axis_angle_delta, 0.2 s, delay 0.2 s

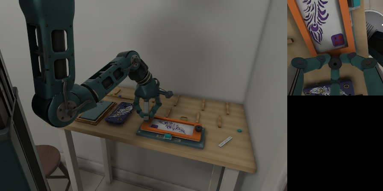R 332 82 59, 0 0 -100, -100 1 0, 22, tips 0 -19 152, 17 10 152, -17 10 152. Base. Camera 28 -495 483, 40 80 -46, 89 -45 0

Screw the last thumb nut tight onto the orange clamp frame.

position: 0.0 0.0 -0.4; gripper: 0.7; thumb: 0.0 0.9 -0.4; index: -1.1 -0.8 -0.6; middle: 1.1 -0.7 -0.5
base: 0.0 0.0 0.0
